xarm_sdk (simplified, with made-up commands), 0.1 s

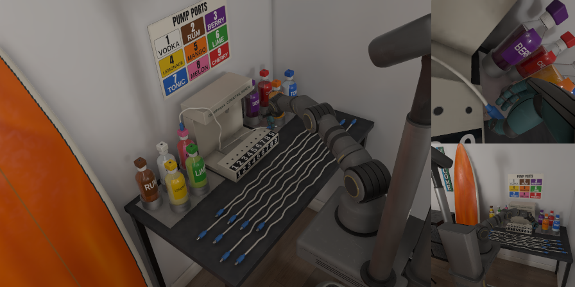R 619 -344 65, -2 -3 -100, 74 -68 0, 24, tips 13 21 104, 20 58 106, 5 57 105. Base. Camera -172 797 1072, 56 -55 -62, -75 -65 -11
arm.set_servo_cartesian([619.1, -344.3, 65.0, 179.8, 2.1, 47.4])
arm.set_gripper_position(254)
arm.move_thumb(12.8, 20.9, 104.1)
arm.move_index(19.7, 57.7, 105.6)
arm.move_middle(5.3, 57.5, 105.2)
base.move(0.0, 0.0, 0.0)

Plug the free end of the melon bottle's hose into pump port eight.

arm.set_servo_cartesian([628.0, -341.7, 65.6, 179.7, 2.1, 47.4])
arm.set_gripper_position(257)
arm.move_thumb(12.7, 20.8, 104.1)
arm.move_index(20.1, 57.3, 105.9)
arm.move_middle(5.2, 58.0, 104.8)
